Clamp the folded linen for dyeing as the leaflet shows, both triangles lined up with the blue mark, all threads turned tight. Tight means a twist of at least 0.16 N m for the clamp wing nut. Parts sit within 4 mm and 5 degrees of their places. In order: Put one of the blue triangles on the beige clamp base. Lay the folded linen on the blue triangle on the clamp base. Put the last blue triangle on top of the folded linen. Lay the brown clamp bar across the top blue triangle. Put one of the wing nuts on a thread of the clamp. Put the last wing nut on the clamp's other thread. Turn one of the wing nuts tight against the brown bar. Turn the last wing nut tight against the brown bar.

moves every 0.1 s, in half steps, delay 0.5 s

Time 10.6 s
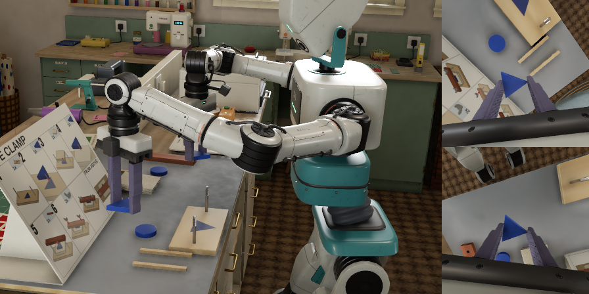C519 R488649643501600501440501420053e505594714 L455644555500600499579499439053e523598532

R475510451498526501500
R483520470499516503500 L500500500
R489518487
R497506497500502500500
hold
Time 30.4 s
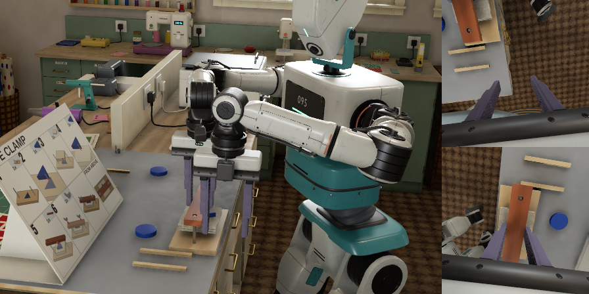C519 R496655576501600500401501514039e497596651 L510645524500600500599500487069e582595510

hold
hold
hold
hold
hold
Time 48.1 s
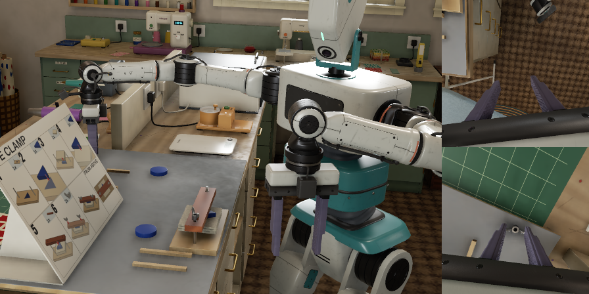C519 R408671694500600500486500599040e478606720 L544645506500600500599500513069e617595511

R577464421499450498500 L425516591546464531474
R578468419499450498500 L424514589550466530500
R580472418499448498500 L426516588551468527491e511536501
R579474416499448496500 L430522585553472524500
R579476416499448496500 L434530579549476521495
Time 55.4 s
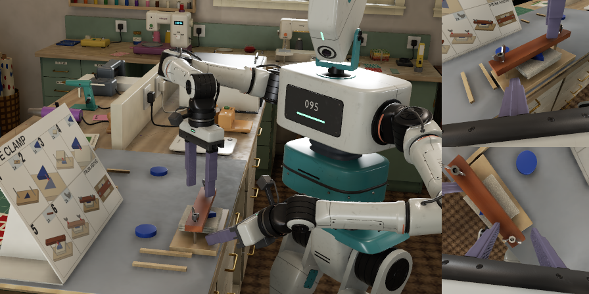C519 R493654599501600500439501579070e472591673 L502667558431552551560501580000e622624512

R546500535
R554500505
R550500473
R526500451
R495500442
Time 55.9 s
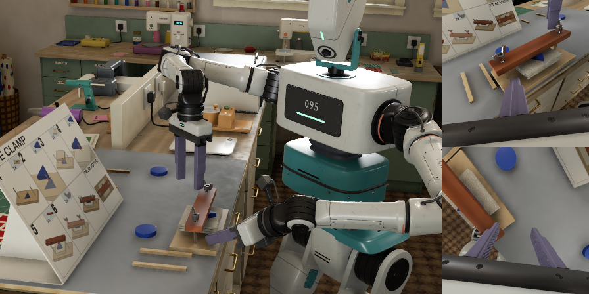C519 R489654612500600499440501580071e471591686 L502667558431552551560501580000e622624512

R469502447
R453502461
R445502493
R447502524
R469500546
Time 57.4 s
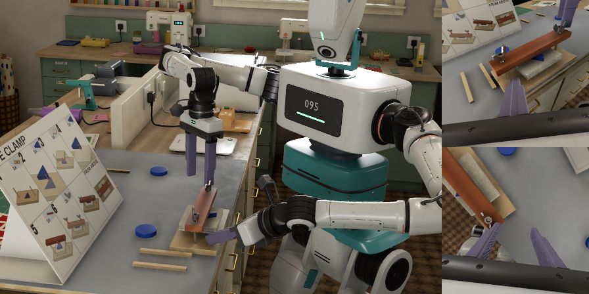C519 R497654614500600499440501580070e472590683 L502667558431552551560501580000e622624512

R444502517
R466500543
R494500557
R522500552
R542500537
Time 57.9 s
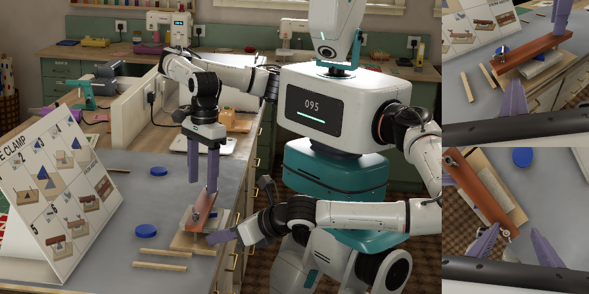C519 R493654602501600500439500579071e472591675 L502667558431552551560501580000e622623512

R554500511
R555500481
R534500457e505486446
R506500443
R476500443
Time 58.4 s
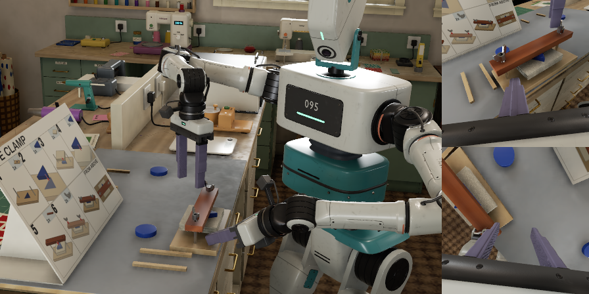C519 R491654613500600499440501580070e471592687 L502667558431552551560501580000e622624512

R457502455
R444502483
R443502513
R460502539
R487502555
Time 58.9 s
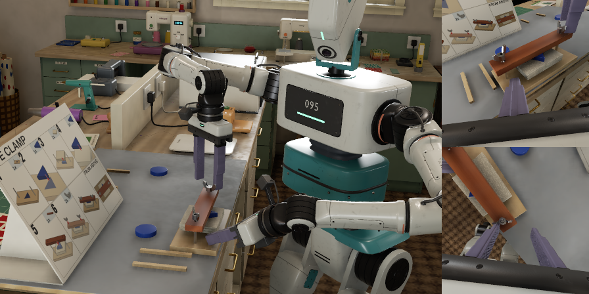C519 R499654606501600501439500579070e472590675 L502667558431552551560501580000e622624512

R518500553
R541500539
R553500514
R554500486
R537500460
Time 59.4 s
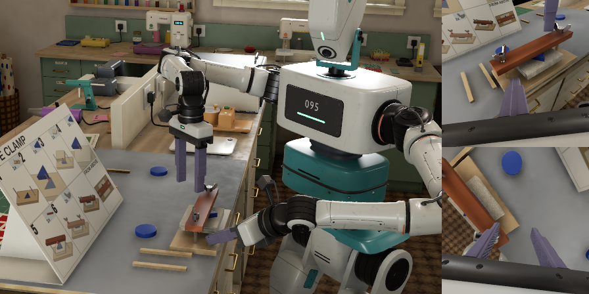C519 R488655608501600500439501580071e471592683 L502667558431552551560501580000e622624512

R513500445
R483500443e505492458
R466502455
R489500468
R523502480
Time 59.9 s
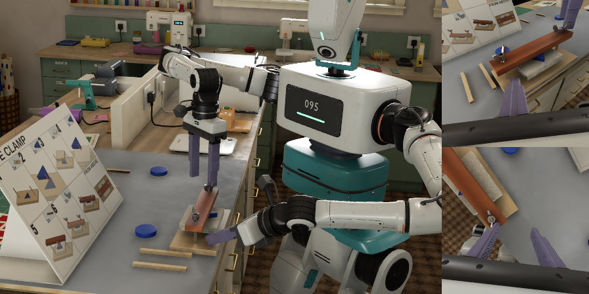C519 R499654612500600500440500580070e472590681 L502667558431552551560501580000e622624512

R524500490
hold
hold
hold
R504500499500500500460
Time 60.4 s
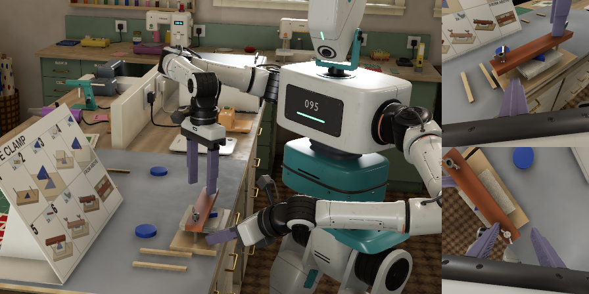C519 R498654601501600500439500579070e473589671 L502667558431552551560501580000e622623512

R508500499500504500460
R506502500500528500460
R502502499500556500460
R499500498502568499473
R499500496499566498500
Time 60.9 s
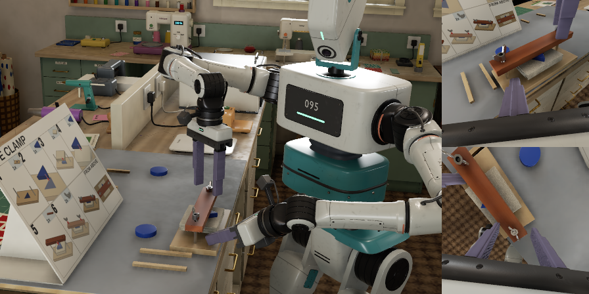C519 R500654600500600500439500580070e473589671 L502667558431552551560501580000e622623512

R499500496500552500500
R499498496500536500500
R499498496500518500500
hold
hold
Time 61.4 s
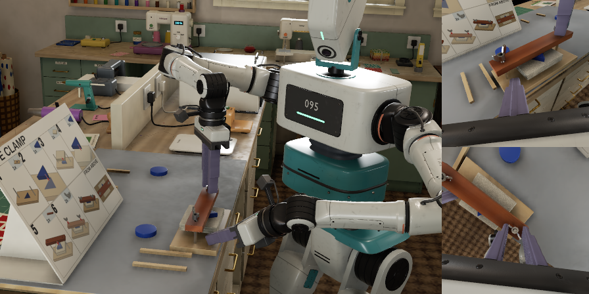C519 R501655601500600500476500597031e473588671 L502667558431552551560501580000e622623512

hold
hold
R496500493498502501496
hold
hold
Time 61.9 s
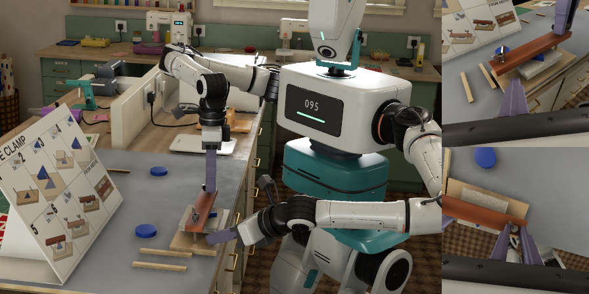C519 R501654601501600501498499600022e474587670 L502667558431552551560501580000e622623512

R496500493498510501500
R496500493498518501500
R496500493498514501500
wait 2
R496500495500510500500
R496500495500514500500
R496500495499512503504
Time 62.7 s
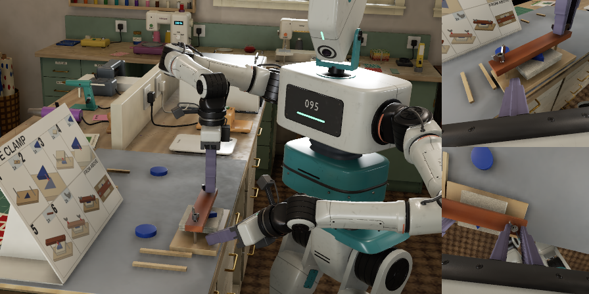C519 R501655601501600500505500600022e474587671 L502667558431552551560501580000e622623512

hold
hold
R496500493500502500500
hold
hold
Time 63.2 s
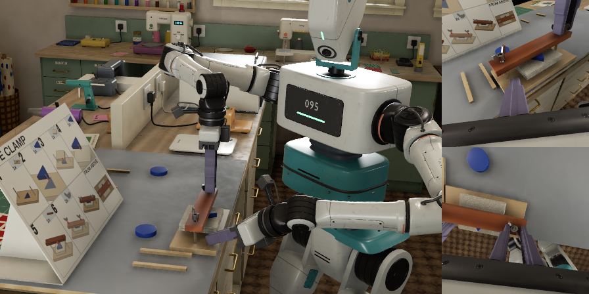C519 R501655601501600500510500599023e474587671 L502667558431552551560501580000e622623512

hold
R499502498500500500500
hold
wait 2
R499500498500500500500
hold
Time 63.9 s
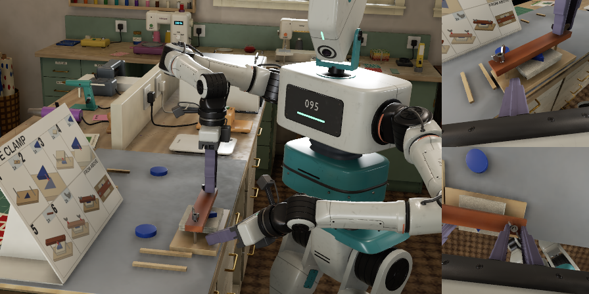C519 R502655601501600500511500599023e474587671 L502667558431552551560501580000e622623512

hold
hold
R499500498500502500527
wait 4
R498502501
R498496501500502500500
R497470497500504500500
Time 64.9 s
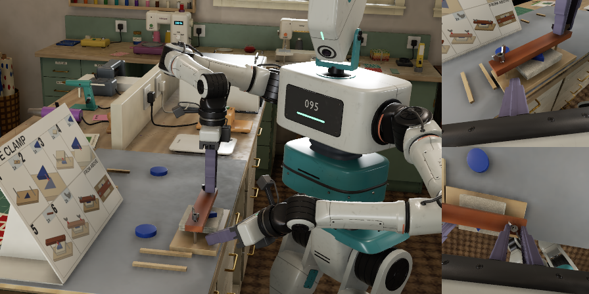C519 R502654601501600500510500600035e474587671 L502667558431552551560501580000e622623512

R494444487500500500504
R491438461500488500500
R488446434500478500509
R486462416500472500500
R486476410500468500505
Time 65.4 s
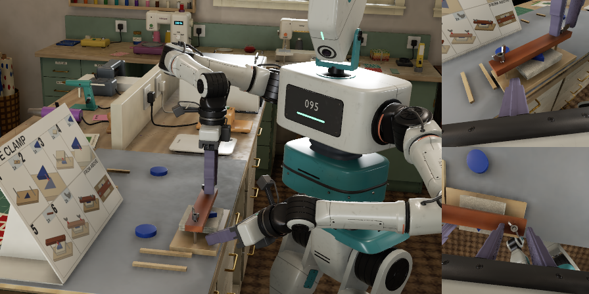C519 R501652601500600500512500599050e474585671 L502667558431552551560501580000e622623512

R485488406500468500500
R484498404498468501505
R483508405498466501500
R485518412498470501500
R488530439499480503500
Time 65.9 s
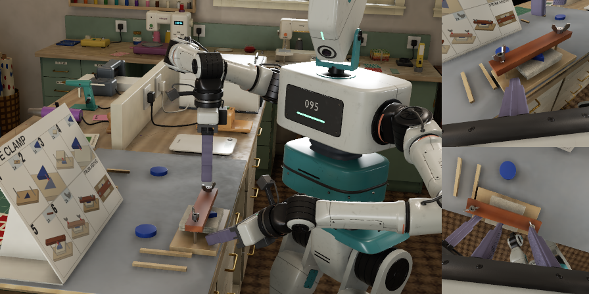C519 R498639583501600500491500600064e480581655 L502667558431552551560501580000e622623512

R493534467499488503500
R496522487
hold
R497500499498500501500
hold
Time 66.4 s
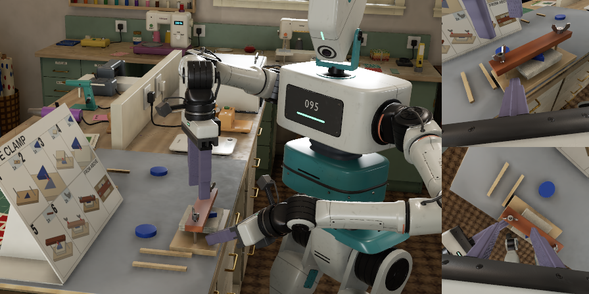C519 R495641560501600501464500593069e492585634 L502667558431552551560501580000e622623512

R497506499
R495528497500502500500
R492546496500504500500
R495546497
R499534498
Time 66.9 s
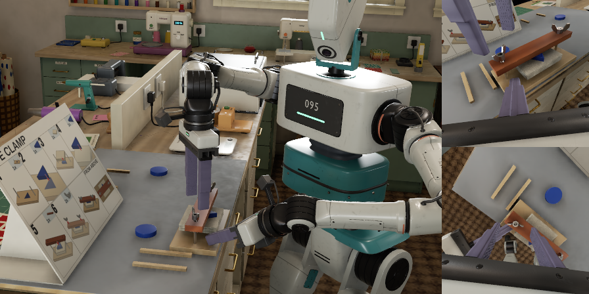C519 R494644559501600500462500593069e493587633 L502667558431552551560501580000e622623512

R499518498
hold
hold
R497502499
R482504496
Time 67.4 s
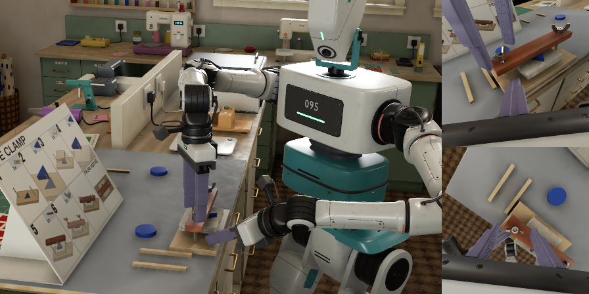C519 R494653558501600500464500593069e491591633 L502667558431552551560501580000e622623512

R465508495
R459506510
R463504529
R468502543
R476500548
R500500551
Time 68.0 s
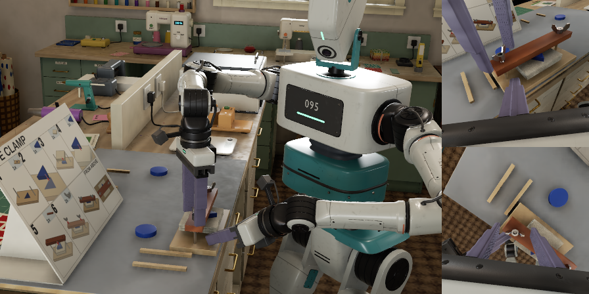C519 R491654558501600500464501593069e491592633 L502667558431552551560501580000e622623512

R527500548
R546500535
R555500519
R554500490
R541500459
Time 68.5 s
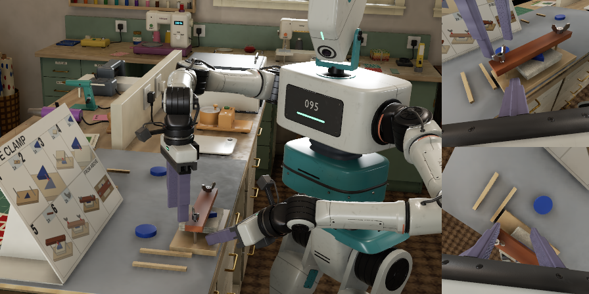C519 R483654567500600499464501593069e483592644 L502667558431552551560501580000e622624512

R511500446
R482500447499500498503
R456502458500500500503
R445502474498500501503
R443502507
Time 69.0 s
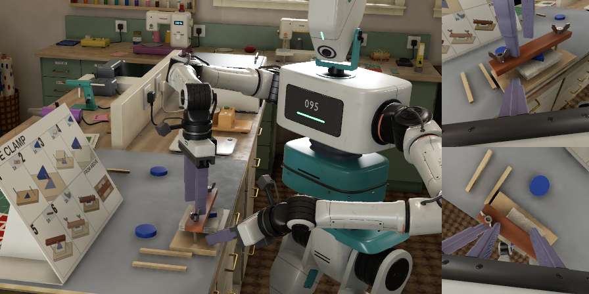C519 R495654572500600500464500593068e483590644 L502667558431552551560501580000e622623512

R455502536
R482502553
R514500554
R540500543
R554500524502500499500
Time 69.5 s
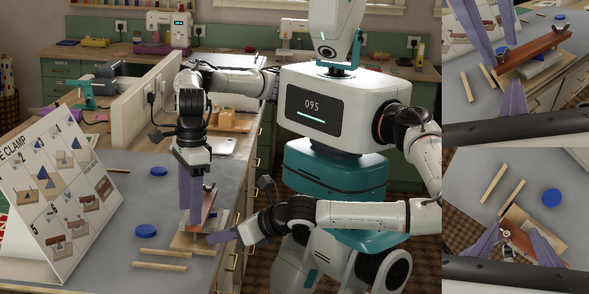C519 R487654562501600500464501593071e487592638 L502667558431552551560501580000e622623512

R556500492
R544500462
R516500446
R488500445
R462500456
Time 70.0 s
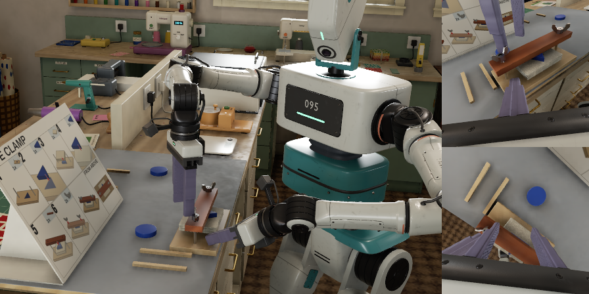C519 R489655574500600499464501593071e480591649 L502667558431552551560501580000e622624512

R447502474
R442502505
R452502533
R477502552
R508502556
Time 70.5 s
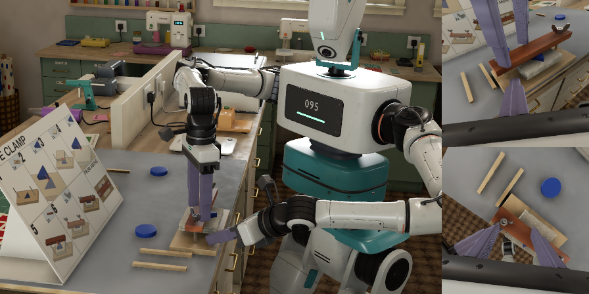C519 R494654564501600500464500593071e488592637 L502667558431552551560501580000e622623512

R536500545
R553500524e493486517
R557500493
R546500468
R521500449
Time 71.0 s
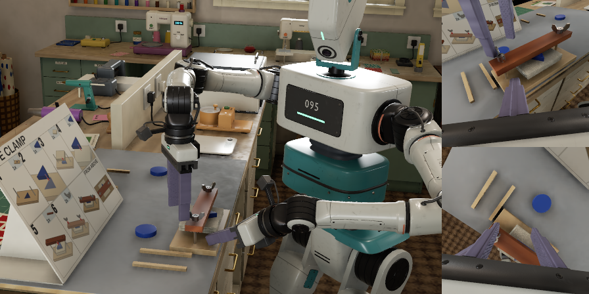C519 R484655569500600499464501593071e482592646 L502667558431552551560501580000e622623512

R493500443
R468502454
R449502473
R441502501
R450502527
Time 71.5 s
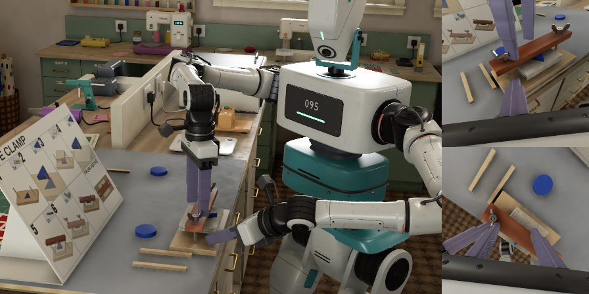C519 R496654570500600500464500593070e484590642 L502667558431552551560501580000e622623512

R474502547
R502500556
R531500547
R549500528
R559500499
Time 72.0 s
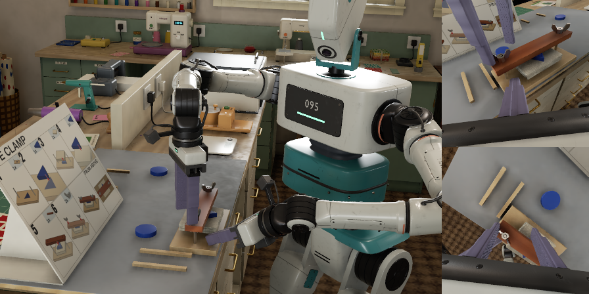C519 R486654563501600500464500593071e486592639 L502667558431552551560501580000e622623512

R552500472
R526500451
R498500444
R471502453
R457502468
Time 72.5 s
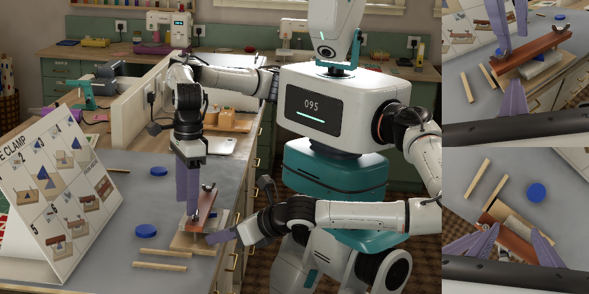C519 R491655574500600499464501593071e481590648 L502667558431552551560501580000e622623512

R480502473
R516502473
R521500482
R508500493
hold
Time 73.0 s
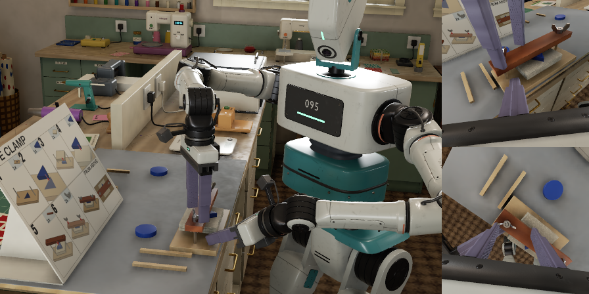C519 R492654562501600500464500593071e488591636 L502667558431552551560501580000e622623512

hold
R500500500500500500460
R498500501500500500460
R497502499500500500460
R499502498500500500462
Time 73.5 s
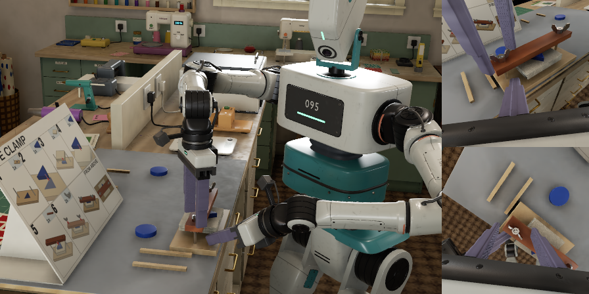C519 R494654558500600500464500593071e491592633 L502667558431552551560501580000e622623512

hold
hold
hold
hold
R498500501500504500500
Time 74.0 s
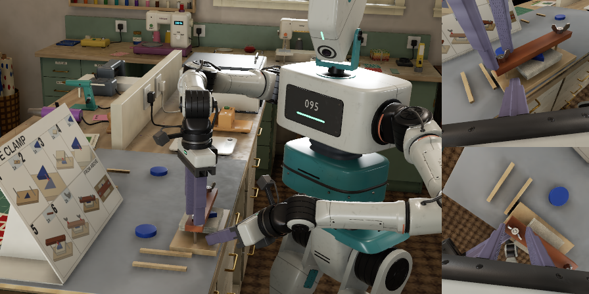C519 R493654558500600499464501593031e491592633 L502667558431552551560501580000e622623512

R498500501500530500500
R497500499500556500500
R497500499502568499497
R497500499502566499496
R498502501500552500509
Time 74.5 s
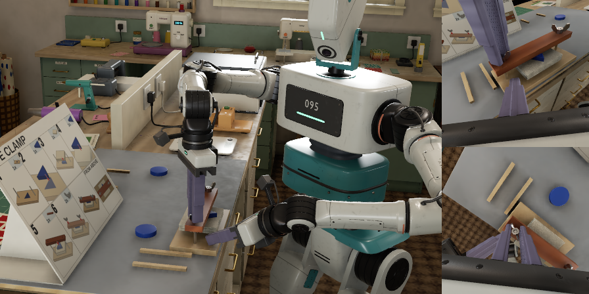C519 R494654558500600500464500593019e491591633 L502667558431552551560501580000e622623512

R500502500500534500500
R500502500500516500500
hold
hold
hold
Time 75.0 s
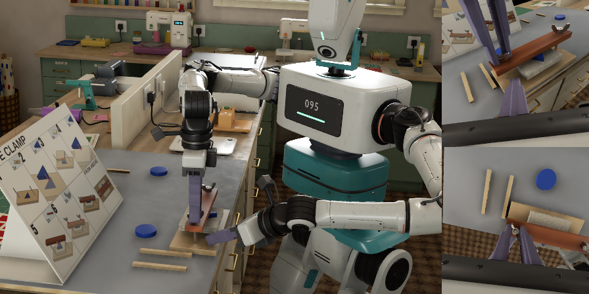C519 R494654558501600500515500599019e491591633 L502667558431552551560501580000e622623512

hold
hold
hold
hold
R497500499500538500500
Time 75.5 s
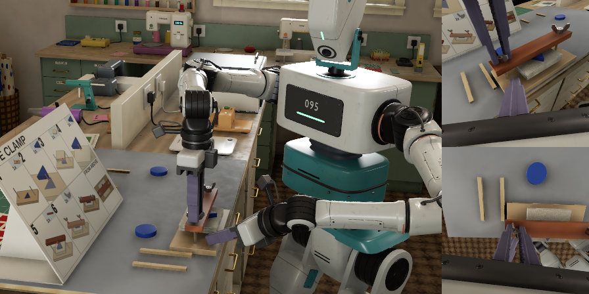C519 R494654558500600500526500597016e491590633 L502667558431552551560501580000e622623512

R497500499500568500500
R497500499500550500500
hold
hold
hold
R499500498500512500500
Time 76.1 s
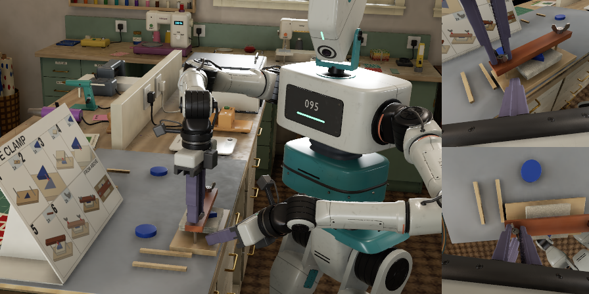C519 R494655558500600500550500587019e491590633 L502667558431552551560501580000e622623512

R499500498500522500500
R499500498500516500500
hold
hold
hold
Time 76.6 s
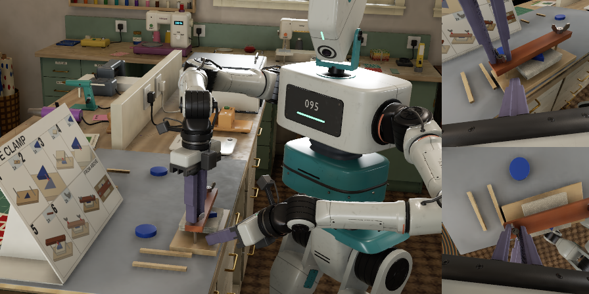C519 R494655558500600500559500581019e491590633 L502667558431552551560501580000e622623512

hold
R499500498500508500500
R499500498500514500500
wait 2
R499500498500508500500
R499500498500512500500
